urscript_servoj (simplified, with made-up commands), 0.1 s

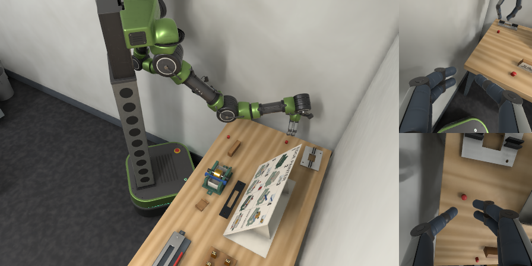R joints 19 39 68 33 -100 106, 672 -383 93, -5 -11 -99, -45 -88 12, 28, tips 0 -23 146, 12 21 147, -12 22 147. L joints -50 -27 135 19 -46 94, 358 -59 118, 77 -27 -57, -33 -94 0, 34, tips 0 26 145, 12 -25 147, -12 -25 147. Torso joints 567. Base. Camera -84 -1281 1229, 19 65 -74, 96 -27 1
right: servoj([0.3369, 0.6828, 1.1806, 0.5811, -1.7409, 1.8434])
right: rq_move(199)
right: set_thumb([0.000, -0.023, 0.146])
right: set_index([0.012, 0.021, 0.147])
right: set_middle([-0.012, 0.022, 0.147])
left: servoj([-0.8740, -0.4792, 2.3568, 0.3302, -0.8024, 1.6390])
left: rq_move(186)
left: set_thumb([0.000, 0.026, 0.145])
left: set_index([0.012, -0.025, 0.147])
left: set_middle([-0.012, -0.025, 0.147])
set_torso([0.567])
set_base([0.000, 0.000, 0.0000])

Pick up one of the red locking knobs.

right: servoj([0.3373, 0.6782, 1.1741, 0.5800, -1.7299, 1.8365])
right: rq_move(198)
right: set_index([0.012, 0.022, 0.147])
left: servoj([-0.8733, -0.4788, 2.3561, 0.3310, -0.8025, 1.6382])
left: set_thumb([0.000, 0.026, 0.146])
set_base([0.000, 0.000, 0.0001])
